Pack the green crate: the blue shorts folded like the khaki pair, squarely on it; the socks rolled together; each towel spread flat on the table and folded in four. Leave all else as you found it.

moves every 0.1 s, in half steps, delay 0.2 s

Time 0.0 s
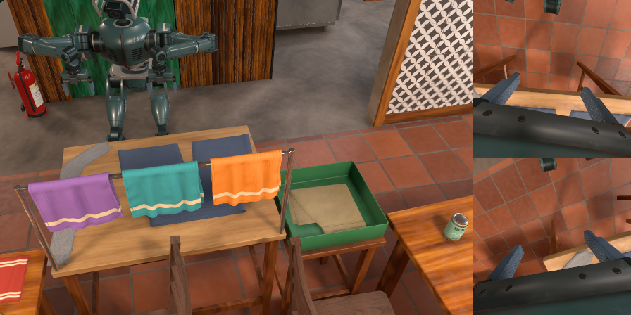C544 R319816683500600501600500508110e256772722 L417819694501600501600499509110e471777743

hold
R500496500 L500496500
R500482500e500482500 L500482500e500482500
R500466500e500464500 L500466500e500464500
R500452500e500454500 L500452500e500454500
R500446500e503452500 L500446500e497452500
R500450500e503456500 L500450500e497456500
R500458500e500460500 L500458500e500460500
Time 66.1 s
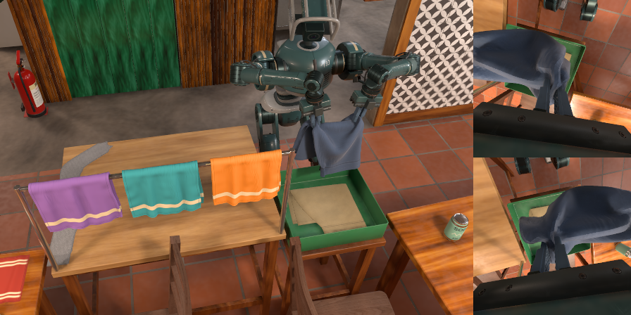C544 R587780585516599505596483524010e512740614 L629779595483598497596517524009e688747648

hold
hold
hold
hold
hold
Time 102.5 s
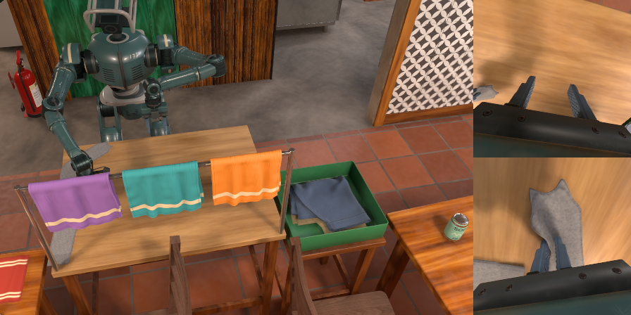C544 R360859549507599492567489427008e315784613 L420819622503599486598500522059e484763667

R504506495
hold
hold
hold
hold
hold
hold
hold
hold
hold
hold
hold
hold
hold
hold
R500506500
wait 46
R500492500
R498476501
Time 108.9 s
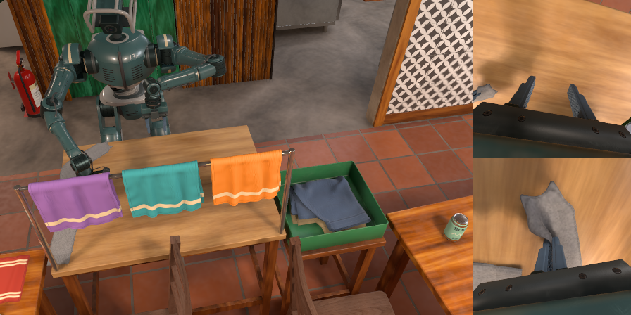C544 R360859549509599490567487427003e314784613 L420819622503599486598500522059e484763667

R497456502497500500500
R493444507
R489444515500498500500
R483450521
R476456529500496500500
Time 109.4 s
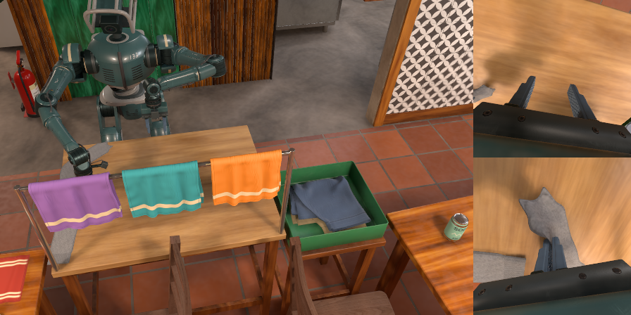C544 R359849550509599489568486428003e308777613 L420819622503599486598500522059e483763667

R469460539500496500500
R464464547
R463470552502496499500
R466480553
R466488553500496500500
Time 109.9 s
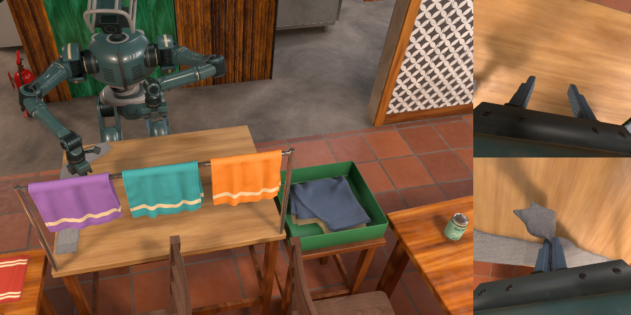C544 R351839560510599489570485430003e292769617 L420819622503599486598500522059e484763667

R468496552501496502500
R468500552e451488524
R470502555503496500500e452490526
R468500556e452492529
R470500558500496500500
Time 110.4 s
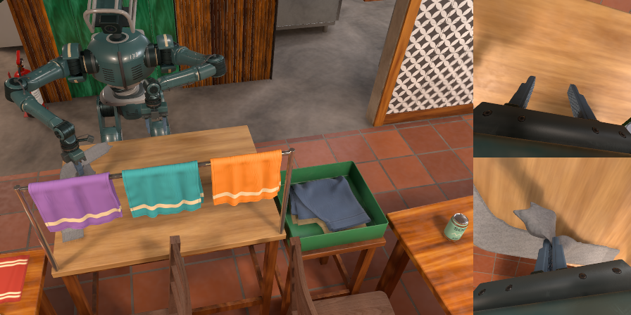C544 R343837574510599490572486432003e278766623 L420819622503599486598500522059e484762667

R472500558
R477500558500496500500
R481502557
R486506556502496499500
R490510558
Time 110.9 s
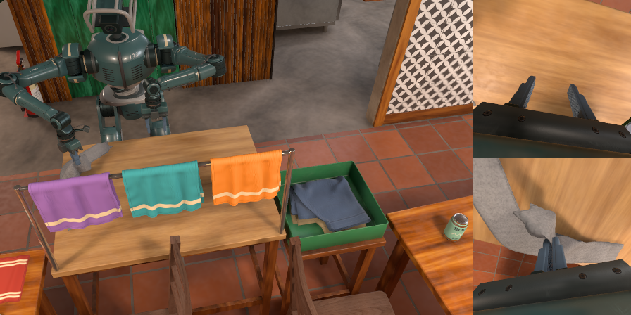C544 R336837589510599490574485434003e266766631 L420819622503599486598500522059e484762667

R494518558501498502500
R498526557501498502500
R502532555500496500500e490506510
R505536555
R506534554500498500500
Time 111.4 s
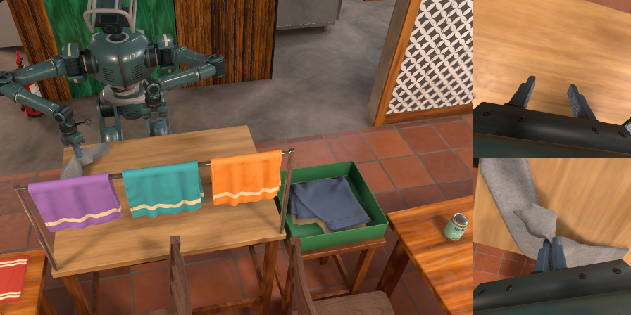C544 R334842604511599490576486436003e261769636 L420819622503599486598500522059e484762667

R508534553503498500500
R511534551
R516534547
R523534547
R525534546
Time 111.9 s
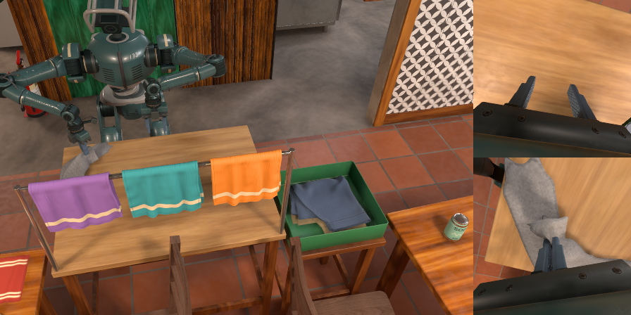C544 R336851618510599491576486437003e261772635 L420819622503599486598500522059e484762667

R522528538
R517520525499500498500
R509510513
R503504505
hold
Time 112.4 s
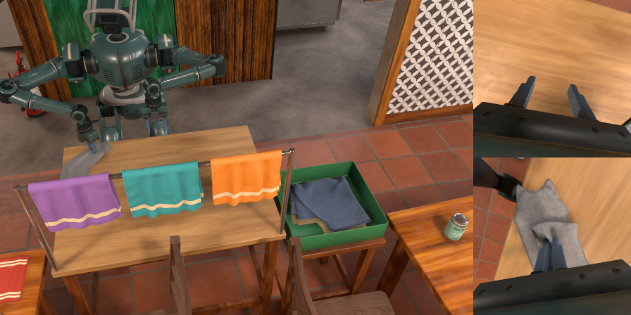C544 R341857626511599491576486437003e265776631 L420819622503599486598500522059e484762667

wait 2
R497500502500500500505
R496500505500500500520e498492501
R493496505501500502500
R495488503501502502516
R498464497503508505500
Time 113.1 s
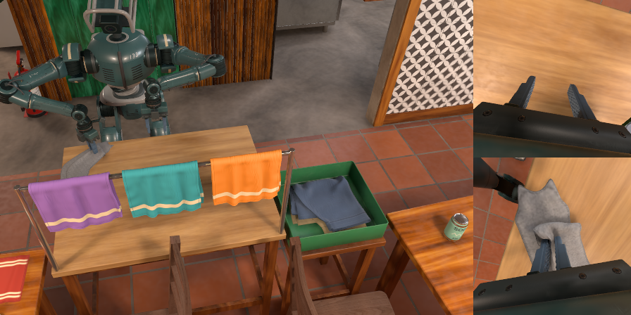C544 R341857627511599491576486437020e265774631 L420819622503599486598500522059e484762667

R499442488506512505500
R501446473506514505500
R502468457505514504500
R504482439505514504500
R505486426505512504504
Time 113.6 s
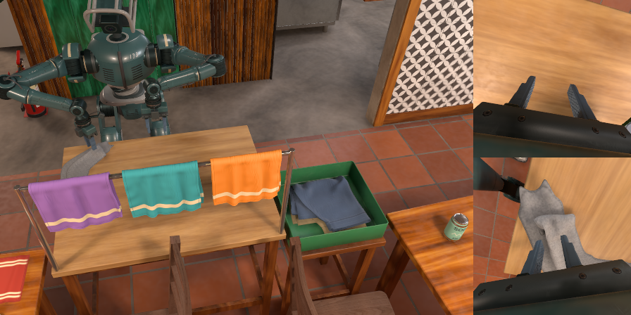C544 R340847623507600494571491430032e265769631 L420819622503599486598500522059e484762667

R505488413503512505500
R507490405503514505500e534486476
R508492399502514503500
R509492398502514503500
R509496401504514502500
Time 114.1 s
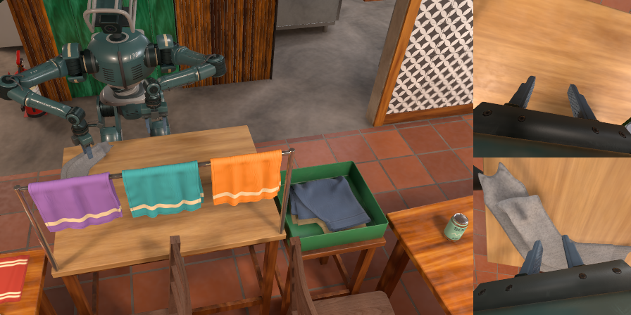C544 R342844602502600498562497422036e274767625 L420819622503599486598500522059e484763667

R510498405504514502503
R509502411502514503500
R509506418502514503500
R510514420502516503500
R511520422504516502500
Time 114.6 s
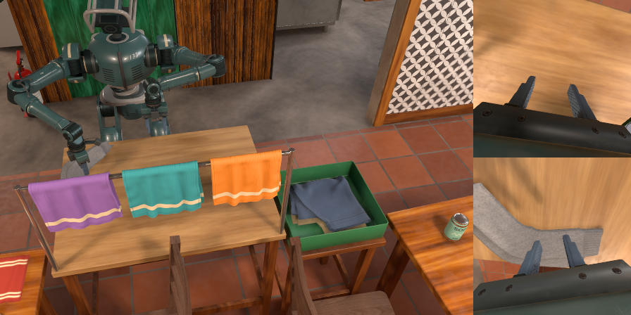C544 R345843577500600501552501415039e287770618 L420819622503599486598500522059e483762667

R511526422504516502500
R508530424502516503500
R507528437502514503500
R507522454501510502500
R504512475
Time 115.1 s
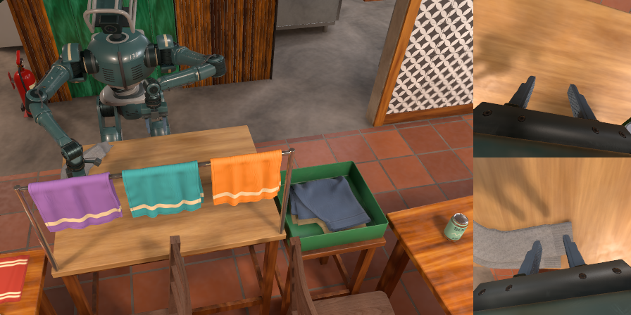C544 R348850558498600506539506408039e308778613 L420819622503599486598500522059e483762667

hold
hold
hold
R496512501
R490524502
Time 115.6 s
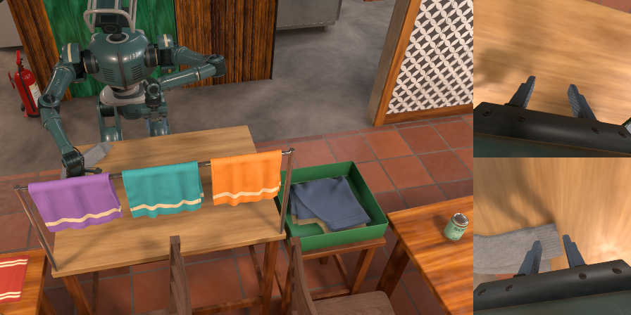C544 R349852553498600506537507407039e312781613 L420819622503599486598500522059e483762667

R487532502498502501500
R488528501
R494516502
R497506502
hold
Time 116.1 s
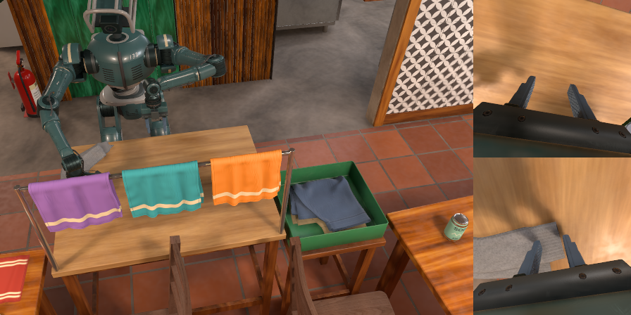C544 R346858554497600505536506407039e311783613 L420819622503599486598500522059e484763667

R500500500
R502500499500500500497
R502502499500500500496
R500504500
R498506501500500500503
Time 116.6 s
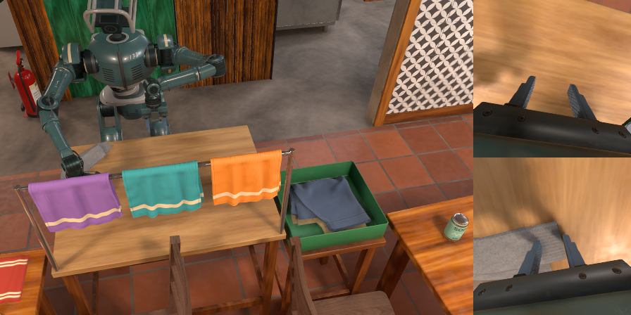C544 R346858554497600505536506407035e311784613 L420819622503599486598500522059e484763667

R498506501
R500506500
R500506500
R501506502
hold
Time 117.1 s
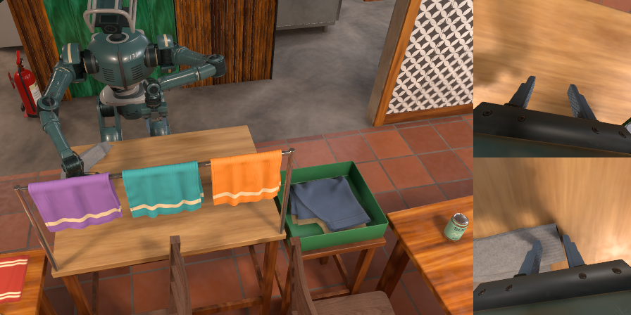C544 R346859554497600505536506407038e311784613 L420819622503599486598500522059e484762667

hold
R500506500
hold
R501506502499500498495
R501506504
R499506506502500499494
R497506507503500500500
R499506506503500500493
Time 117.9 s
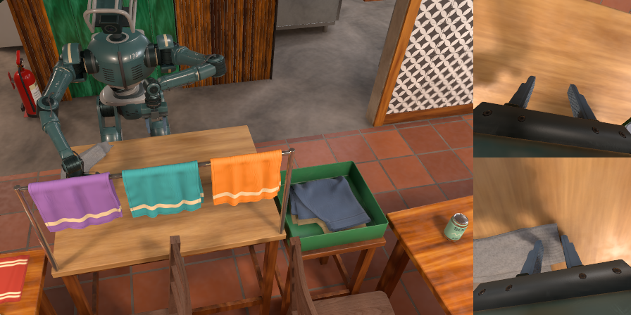C544 R346859554497600505536505407029e310784613 L420819622503599486598500522059e484763667

R497504507503500500500
R499506506503500500496
R497506507503500500500
R497506507503500500494
R497506507504500502500
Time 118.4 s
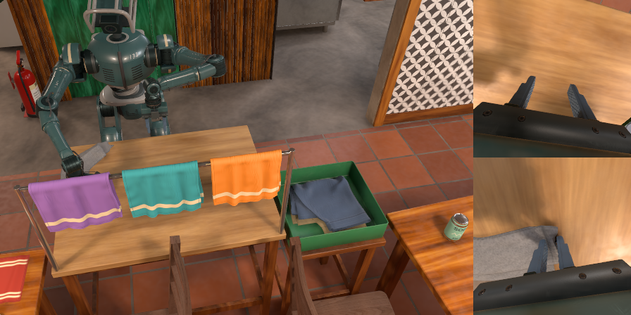C544 R345859556497600507536508407017e310784613 L420819622503599486598500522059e484763667

R498506504503500500496
R497506507
R497506507500500500497
hold
hold
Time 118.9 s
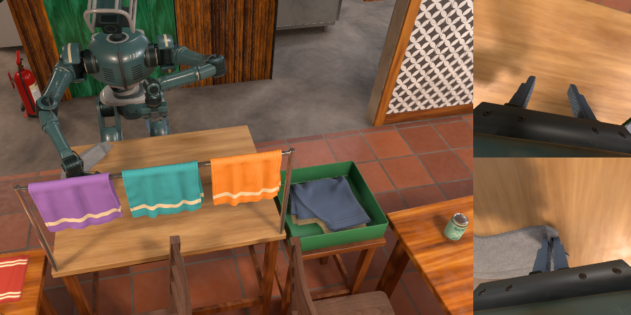C544 R345859557496600509536510407004e309784613 L420819622503599486598500522059e484763667

hold
hold
R498506501502500499490
hold
hold
hold
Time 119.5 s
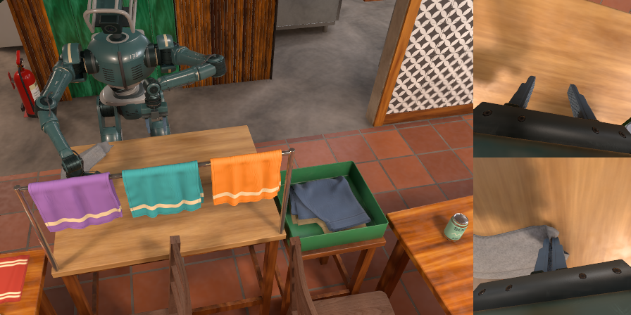C544 R345859557496600509536510407003e309784613 L420819622503599486598500522059e484763667

R500508503
hold
R498506501
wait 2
R497496502
R497486502
R493474500501502502500
R490468500501504502500
R484476499500508500500
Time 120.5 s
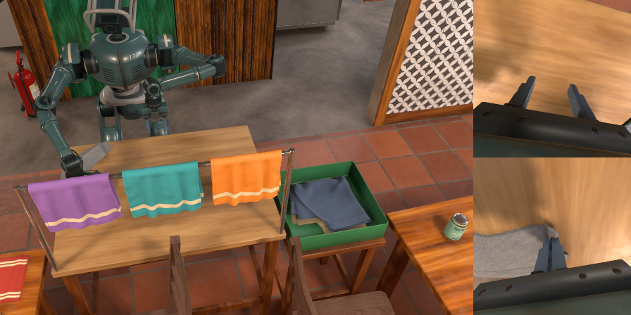C544 R344857558496599510536510407003e307782613 L420819622503599486598500522059e484763667

R477492502502510499500
R467500506502510499500
R461502507500510500500
R461504510500510500500
R466510511500510500500
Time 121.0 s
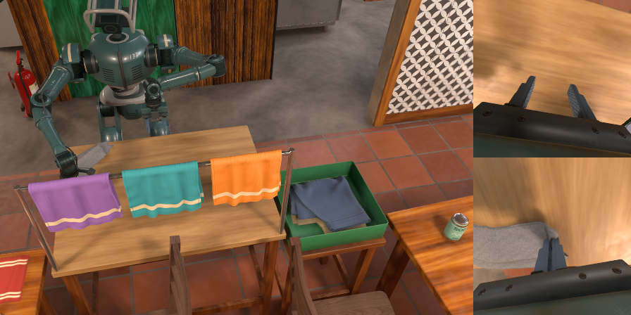C544 R339854558497599511529511405003e301780614 L420819622503599486598500522059e484762667

R476520512
R484526511500502500514
R492518506
R498508497497500500526
R504504488
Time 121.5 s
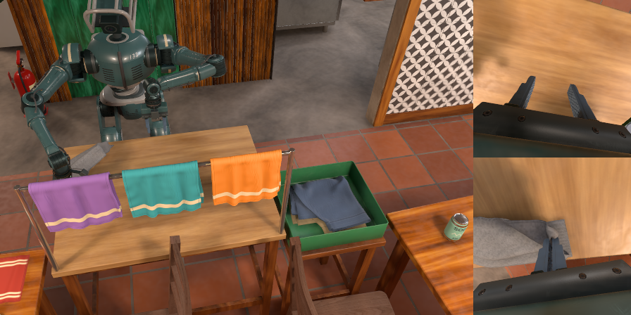C544 R332858561497599511523511403012e294781616 L420819622503599486598500522059e484762667

R503502483498500501517
R505502482500500500500
R506502484
R502500489
hold
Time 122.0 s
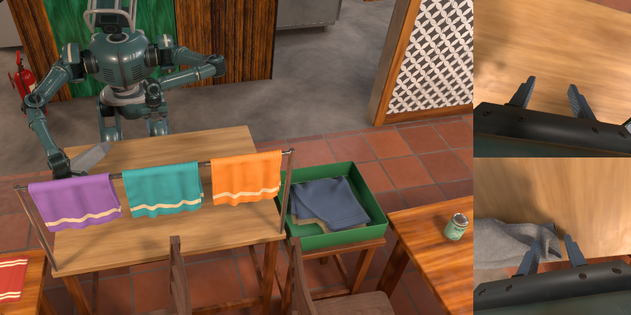C544 R332858558497600510523510403042e299782615 L420819622503599486598500522059e484763667

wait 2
R500502500
R500504500
hold
R500504500
R500506500
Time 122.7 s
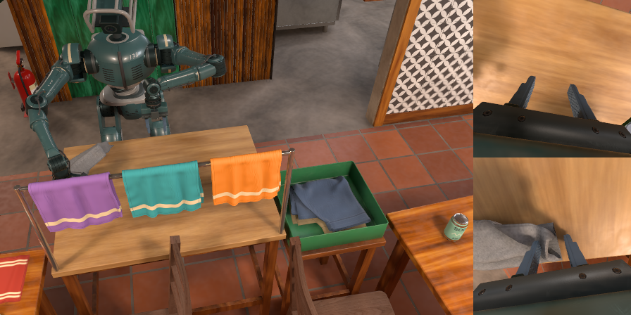C544 R333858557498600509523510403042e299783615 L420819622503599486598500522059e484762667

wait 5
R500506500
R500506500503500500500
R500506500506500501500
hold
R498506501501500502495
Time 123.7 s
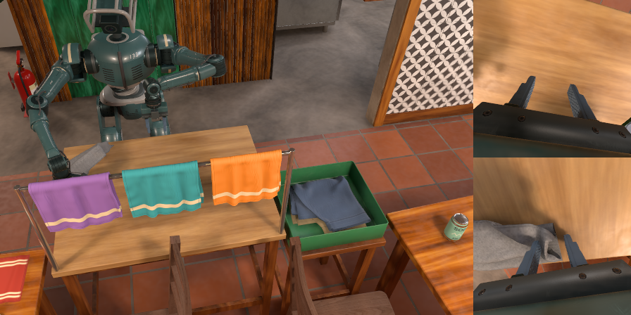C544 R333859557497599511523511403042e301783614 L420819622503599486598500522059e484763667

R498506504503500500500
R499506506503500500495
R499506506503500500500
R499506506503500500495
R497506507506500501500
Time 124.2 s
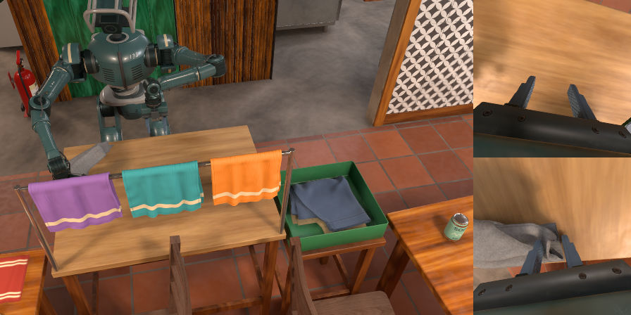C544 R332859557496599514523514404033e302784614 L420819622503599486598500522059e484762667

R497506507506500501494
R499506508508500501500
R499506506508500501493
R499506506508500501500
R499504506508498501495
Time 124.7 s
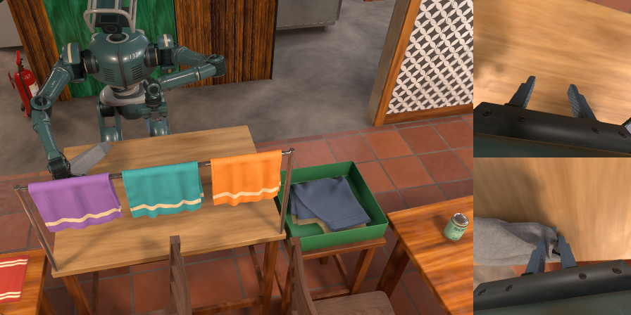C544 R332859559495598519523520405019e305785614 L420819622503599486598500522059e484762667

R497506507511500502500
R499506506508500501496
R500506507
R497506507500500500497
R498506504500500500500
